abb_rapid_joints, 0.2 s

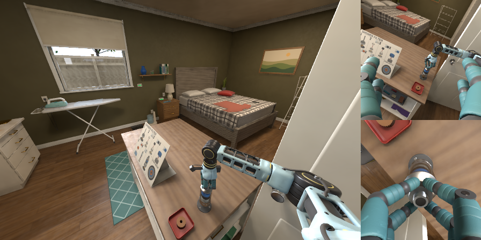R joints 43 64 -47 104 71 -93 56, 454 -338 968, 0 -1 -100, 91 -41 0, 3, tips 20 -9 128, 19 10 129, -19 11 129, -19 -11 130. L joints 40 48 17 128 -69 85 -76, 380 182 1380, 41 -87 -27, -83 -48 28, 112, tips 19 66 131, 19 -66 131, -19 -66 131, -19 66 131. Torso joints 783. Base. Camera 138 -40 1517, 82 -39 -42, -43 -90 0
T_ROB_R: MoveAbsJ [42.8,64.2,-47.4,103.7,71.2,-92.9,55.8], vmax, fine, tool0;
T_ROB_R: g_MoveTo 2.8;
T_ROB_R: Set_thumb [19.9,-8.8,128.4];
T_ROB_R: Set_index [18.6,10.2,129.4];
T_ROB_R: Set_middle [-18.6,10.9,129.5];
T_ROB_R: Set_ring [-18.6,-11.1,129.8];
T_ROB_L: MoveAbsJ [40.2,48.0,17.4,128.0,-69.5,84.6,-76.3], vmax, fine, tool0;
T_ROB_L: g_MoveTo 111.7;
T_ROB_L: Set_thumb [18.6,66.1,131.0];
T_ROB_L: Set_index [18.6,-66.2,131.0];
T_ROB_L: Set_middle [-18.6,-66.2,131.0];
T_ROB_L: Set_ring [-18.6,66.2,131.0];
Set_torso [783.0];
Set_base [0.0,0.0,0.0];

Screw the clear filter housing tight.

T_ROB_R: MoveAbsJ [40.8,63.6,-44.4,103.8,70.6,-94.1,87.5], vmax, fine, tool0;
T_ROB_R: g_MoveTo 0.0;
T_ROB_R: Set_thumb [18.3,13.2,114.8];
T_ROB_R: Set_index [18.6,-26.1,101.5];
T_ROB_R: Set_middle [-18.6,-26.1,101.8];
T_ROB_R: Set_ring [-18.6,26.6,100.9];
T_ROB_L: MoveAbsJ [40.1,48.0,17.6,128.1,-69.5,84.6,-76.3], vmax, fine, tool0;
